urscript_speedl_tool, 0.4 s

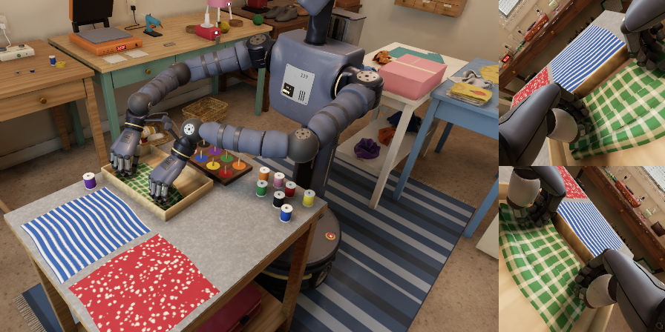R -330 722 916, -1 100 -3, -31 -3 -95, 4, tips 16 40 123, 21 58 124, 4 61 125, -13 61 122, -27 63 110. L -211 723 814, -2 100 -2, 70 3 71, 11, tips 15 -34 125, 21 -60 126, 4 -60 125, -13 -61 121, -28 -63 110. Base. Camera 1525, 4 59 81, 100 -7 0

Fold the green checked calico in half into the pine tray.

speedl(in_tool([0.000, 0.000, 0.008, 0.00, 0.00, 0.00]), a=5) # right
rq_move(217) # right
set_thumb([0.001, -0.012, 0.002]) # right
set_index([0.000, 0.004, 0.000]) # right
set_middle([0.000, 0.003, 0.000]) # right
set_ring([0.000, 0.003, 0.000]) # right
set_little([0.000, 0.003, 0.000]) # right
speedl(in_tool([0.001, -0.001, 0.009, 0.00, 0.00, 0.00]), a=5) # left
rq_move(222) # left
set_thumb([0.003, 0.004, 0.000]) # left
set_index([0.000, -0.002, 0.000]) # left
set_middle([0.000, -0.002, 0.001]) # left
set_ring([0.000, 0.000, 0.000]) # left
set_little([0.000, 0.000, 0.000]) # left
set_base([0.000, 0.000, 0.000])
